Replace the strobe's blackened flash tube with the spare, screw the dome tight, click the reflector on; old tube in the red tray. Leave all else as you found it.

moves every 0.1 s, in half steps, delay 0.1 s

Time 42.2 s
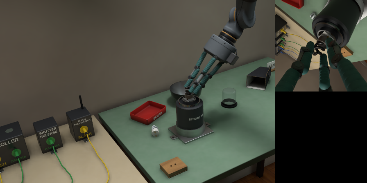C527 R538635521437576482573565521029e596525513

R494470502503496501500
R481476512526470509500
R468490525553442515500
R460510532564428517500
R456524535567426519500
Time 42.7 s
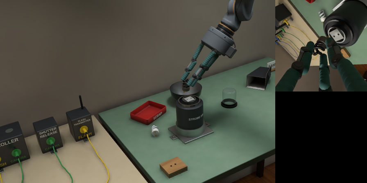C527 R535629524437575483561562548029e596522510

R458532534569426518500
R460534538571428518500
R460536540571426518500
R458540540571426518500
R459542542570426516500
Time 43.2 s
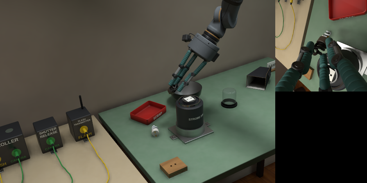C527 R524637533436575485498518598029e588533516

R458542545572428515500
R456544545572428515500
R454546548571428513500
R452550549571428513500
R452552549571428513500
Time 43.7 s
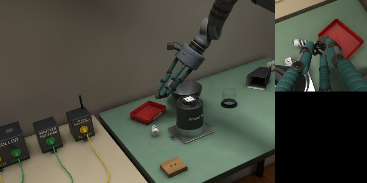C527 R512649545435575489438456565029e581549521

R454550546564436511500
R458548540555446508500
R469540527537466505500
R481528514520482504500
R491514505
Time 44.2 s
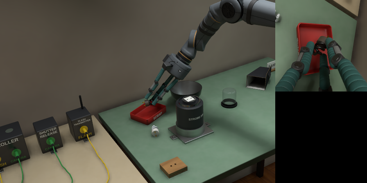C527 R501661555434575491425434499029e577569525

hold
hold
hold
hold
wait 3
R494512502
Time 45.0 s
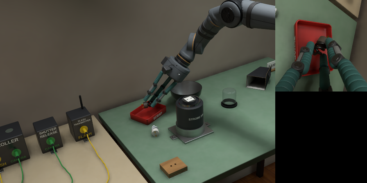C527 R500663556433574492426433492029e576572525

R489526504
R484536503
R484538503
R490528501
R494516500
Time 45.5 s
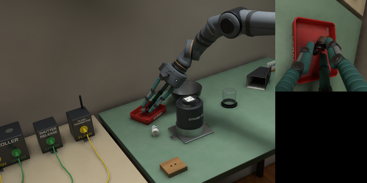C527 R497671557434574492426433492029e576581525

R497508499
hold
hold
hold
R500500500500500500510
hold
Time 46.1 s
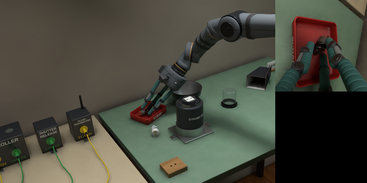C527 R496672557433574492426433492029e576583525

hold
hold
hold
hold
hold
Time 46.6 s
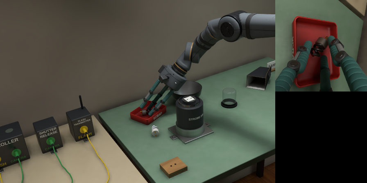C527 R496672556433574492426433492039e576583525

hold
R505492503
R511480503
R521462502
R529450497497504497503
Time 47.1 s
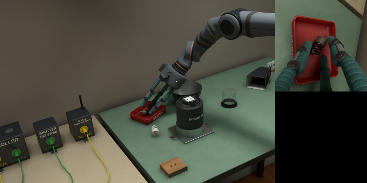C527 R497670557433574492427433492039e576581525

R528452483481524487500
R521462462465544475500
R512476452461554470500
R506486454463556470500
R503494455466556473500
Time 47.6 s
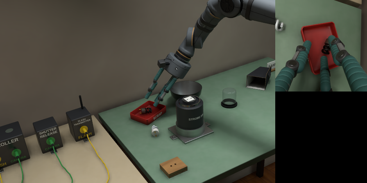C527 R503659551442581494420445525042e574561521

R502496460471556474500
R501498458473556473500
R499498456475558474500
R499502456478560476500
R497502457480564475500
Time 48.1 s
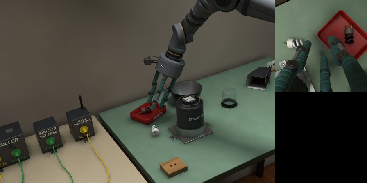C527 R504658540461592496438477575042e567554511

R497504457481566474500
R499508456486564475500
R497514465490552480500
R497516478494536487500
R499510490498518492500
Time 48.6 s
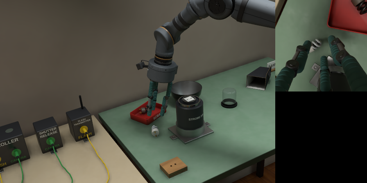C527 R503660529480598499485498599042e559557500

hold
R500500500
hold
R501502502
R501512502500504500500
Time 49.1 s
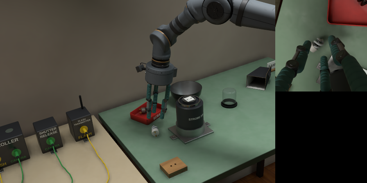C527 R503661527483598499493500600042e558559499

R499526503500506500500
R497542503500506500500
R495550504503506501500
R494548502
R494536500
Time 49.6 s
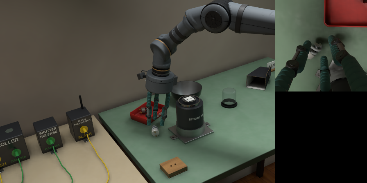C527 R502670528483599500498499600042e557566500

R498524501500500500500
R498514501
hold
hold
R500500500
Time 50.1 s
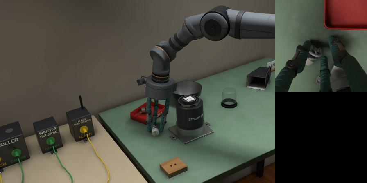C527 R502676528483599501498499600042e556572500

R500500500500500500479
hold
hold
hold
hold
hold
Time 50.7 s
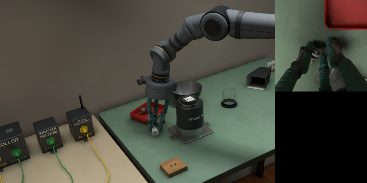C527 R502676528483598501498499600030e556572500

hold
hold
hold
hold
hold
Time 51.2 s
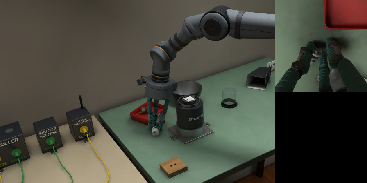C527 R502676528483598501498499600029e556572500

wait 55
R500494500
R500486500
R500472500
R502460499498496501500
R503442501494478508500
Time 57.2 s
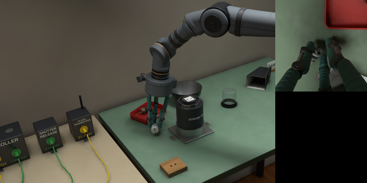C527 R501671528482598501498499600029e556569500

R507430502489458518500
R509434501487448525500
R510444499486444530500
R510452497488442535500
R511454496491442538500
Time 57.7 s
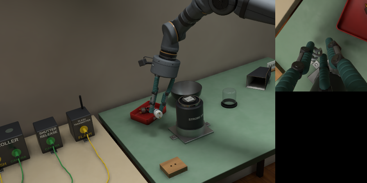C527 R503655528467593482458503591029e564555508

R515454493494444542500
R516452491495444545500e541500544
R520450490497444551500
R524450488500446554500
R531448490504450560500
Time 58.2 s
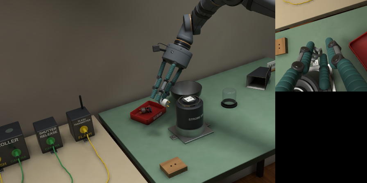C527 R508643526448574458422478558029e575552520

R537448490505452563500
R541450491507456567500
R546454492509460568500
R550456493512466572500
R555460493513470574500
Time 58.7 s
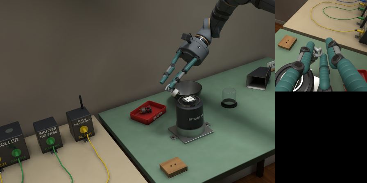C527 R518629523434543439433429523029e587555532

R559470494513474575500
R561482495514480577500
R560502498513486575500
R556522497513492567500
R535532497507496542500
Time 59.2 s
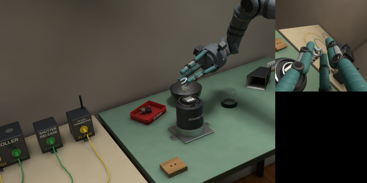C527 R534625522429504429492400502029e599570543

R512530498
R501522497
R499514498
hold
hold
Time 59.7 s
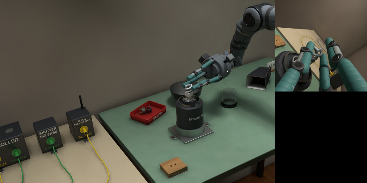C527 R537631522430497429504400501029e602584545

hold
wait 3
R500500500501500502500
hold
hold
R499502498500504500500
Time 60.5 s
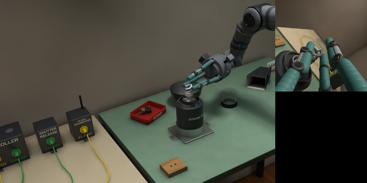C527 R537631522430497429504400500029e602584545

R497504499502506499500
R499504498
R499504498500502500500
R500508500
R500512500
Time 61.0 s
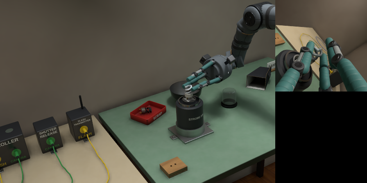C527 R536632522428497431504400499029e602583545

hold
hold
hold
hold
R500504500
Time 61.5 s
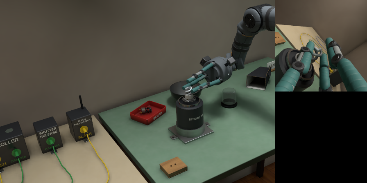C527 R536633522428497431504400500029e602585545

R500510500
R500512500502500499500
R498514501
R497518499503500497500
R497524499505500496500
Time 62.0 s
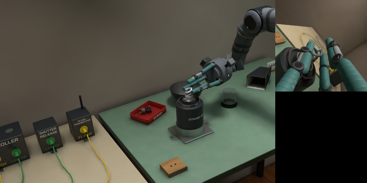C527 R536634522428497431505400500029e603587545

R497528499
R497530499506498494500
R497530499508498493500
hold
hold
hold
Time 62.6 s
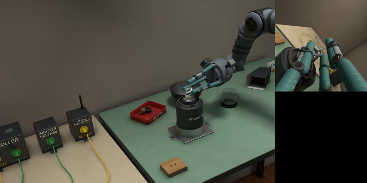C527 R537634522427496431505400501028e603589544

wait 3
R497516499505498496500
R497504499504498499500
R497500499
R497498499502500499500
hold
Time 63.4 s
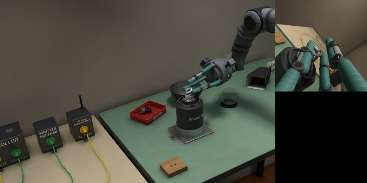C527 R537634522428497431505400500029e603587545

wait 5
R497500499
R497502499500500500510
hold
hold
hold
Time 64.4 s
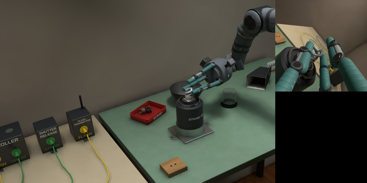C527 R536634522428497431504400500035e602587545

hold
hold
R506498506
R513496515
R525494528
R539492538504500499535
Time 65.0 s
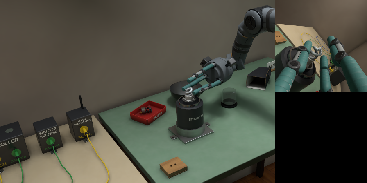C527 R537634523428497431504400500039e604587545

R551502549527500493500
R560514557553498489500
R559524555565492486500
R555528548568488483500
R550530545569484480500
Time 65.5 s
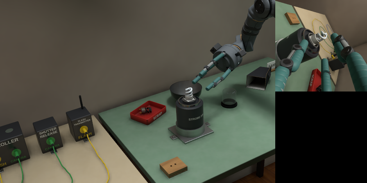C527 R549635535429519432499403474055e614572550

R550530545567480479500
R549530543564476478500
R549530543564474476500
R547532544561470474500
R547532544558468471500e463448451
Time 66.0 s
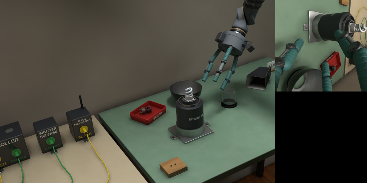C527 R565644548450572452495442419074e613548544

R549532543557466467500e460454452
R549532541554464466500e458462453
R546534540547462464500
R541532535542466466500
R527528527531474473500
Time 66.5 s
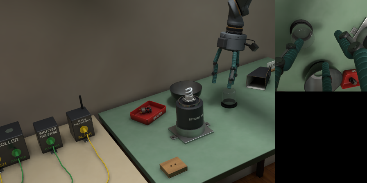C527 R578653559484598485515487402074e604538533

R517524515519484481500
R511516507
hold
hold
hold
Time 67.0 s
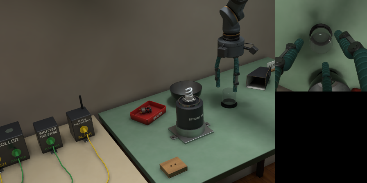C527 R582657564499600500527500404074e598538529

hold
hold
R500510500
R500522500
R498538501
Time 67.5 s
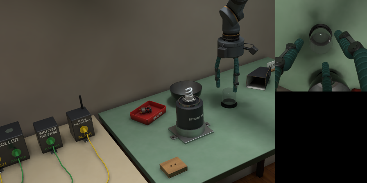C527 R582658564499600500527500404074e598539530

R498546501501500497500
R499544498
R500532500
R502522499
R501512502501500502500
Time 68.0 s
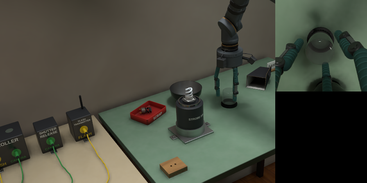C527 R582668564501600500527500404074e596546533

R500506500
hold
hold
R500498500500500500471
hold
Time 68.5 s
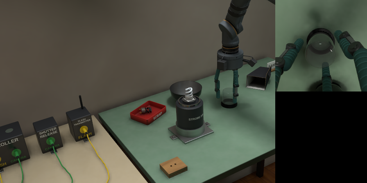C527 R582670564500600500527500404074e596547533

R500500500
hold
hold
hold
hold
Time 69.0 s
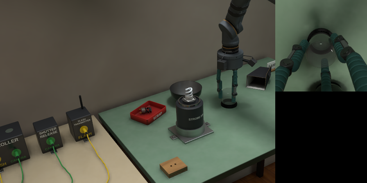C527 R582670564500600500527500404054e596547533

hold
hold
hold
hold
hold
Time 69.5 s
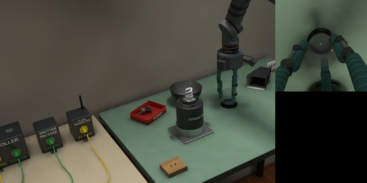C527 R582670564500600500527500404053e596547533

R500482500
R497458497500496500500
R485432486500482500500
R470414472500466500500
R455410458499450498500
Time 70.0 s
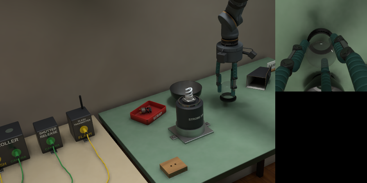C527 R580659562499600501535501407053e596541530

R444414448499438498500
R438422444497432499500
R438426442497428499500
R435430439498426501500
R432432438498424501500
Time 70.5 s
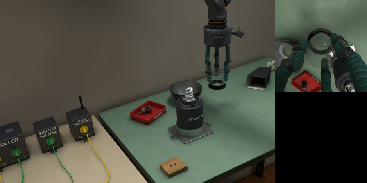C527 R567639549500600501578500437053e592525514

R430436436500420500500
R427440435500418500500
R426446433500418500500
R426456433497416499500
R429484434498418501500
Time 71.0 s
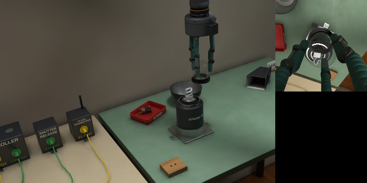C527 R546621530500600501599500515053e587519500

R435516441500426500500
R459548463500456500500
R486564488
R501554502499498503500
R504532505
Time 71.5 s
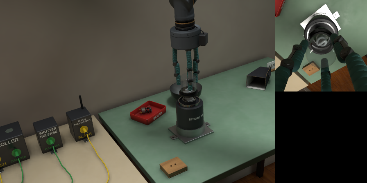C527 R534630520501600500583499555053e578524495

R503516501
R500510500
hold
hold
hold
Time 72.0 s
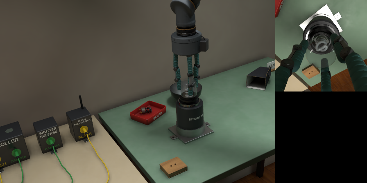C527 R535633520500600500583500555053e576525496

hold
R500500500500492500500
R500502500500484500500
R500502500500480500500
R502504499500480500500e514510519
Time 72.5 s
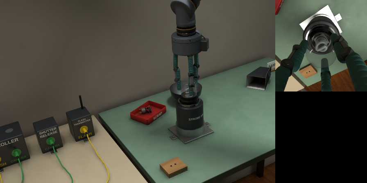C527 R535633520500600500580500560053e577526497

R502508499500488500500
R503512501
R500508500
hold
hold
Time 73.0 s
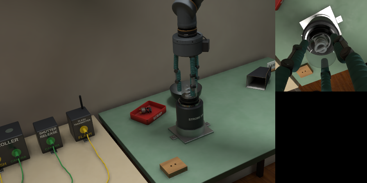C527 R535634520499600501574500567053e578527499

R497506499
R497502499
hold
hold
R498504501
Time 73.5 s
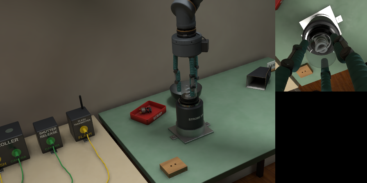C527 R535635520500600500574500567053e578527499

R500504500
hold
hold
hold
R500506500
R500510500500504500500
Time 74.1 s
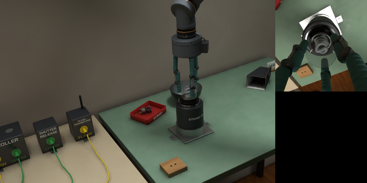C527 R535635520500600500574500567053e578527499

R500508500500530500500
R500504500500560500500
R500504500500586500500
R500504500500600500500
R499504498500606500500
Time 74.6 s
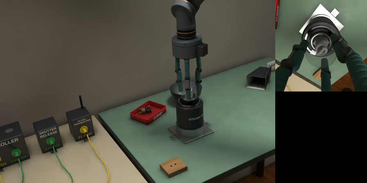C527 R535636521500600500597500524053e577528499

R499504498500606500500
R499504498500606500500
R499504498500608500500
R499504498500608500500
R499504498500608500500
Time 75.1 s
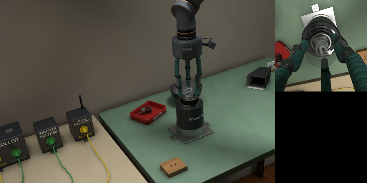C527 R535637521500600500574500432053e576527498

R499504498500606500500
R499504498500606500500
R499504498500608500500
R499504498500608500500
R499504498500606500500
